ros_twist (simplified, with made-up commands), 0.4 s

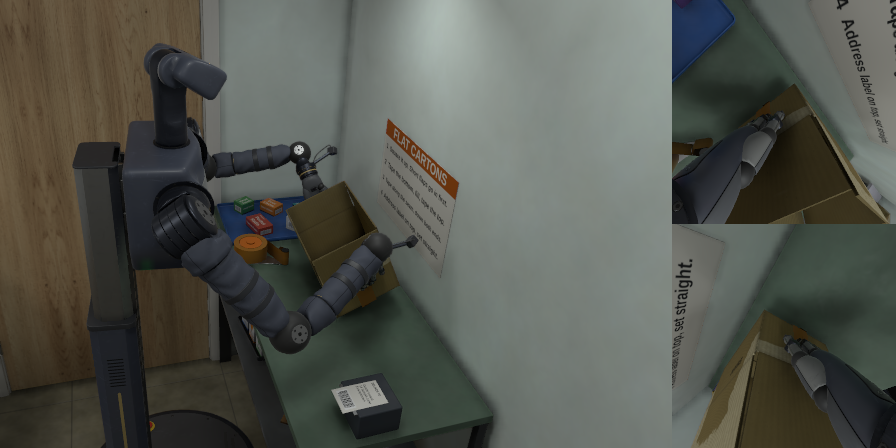R 543 64 216, -6 99 -14, 15 -13 -98, 30, tips 56 104 74, 27 142 98, 5 155 101, -18 145 98, -40 125 83. L 507 289 219, 14 -98 -14, -31 -18 94, 31, tips 56 -104 74, 27 -144 96, 5 -156 99, -18 -145 97, -39 -121 88. Base. Camera 71 -1348 1153, 23 83 -50, 97 -22 8

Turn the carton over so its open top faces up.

right_twist: {linear: {x: 0.064, y: 0.001, z: -0.073}, angular: {x: -0.06, y: 0.67, z: -0.02}}
right_gripper: {position: 0.015}
right_thumb: {thumb_x: 0.000, thumb_y: 0.000, thumb_z: 0.000}
right_index: {index_x: -0.001, index_y: 0.005, index_z: -0.005}
right_middle: {middle_x: -0.001, middle_y: -0.003, middle_z: 0.002}
right_ring: {ring_x: 0.000, ring_y: 0.000, ring_z: 0.000}
right_little: {little_x: 0.000, little_y: 0.000, little_z: 0.000}
left_twist: {linear: {x: 0.068, y: 0.003, z: -0.061}, angular: {x: -0.07, y: 0.68, z: -0.01}}
left_gripper: {position: 0.015}
left_thumb: {thumb_x: 0.000, thumb_y: 0.000, thumb_z: 0.000}
left_index: {index_x: 0.000, index_y: 0.002, index_z: 0.003}
left_middle: {middle_x: 0.000, middle_y: 0.005, middle_z: 0.004}
left_ring: {ring_x: 0.001, ring_y: 0.001, ring_z: -0.002}
left_little: {little_x: 0.000, little_y: 0.000, little_z: 0.000}
cmd_vel: {linear: {x: 0.000, y: 0.000}, angular: {z: 0.000}}
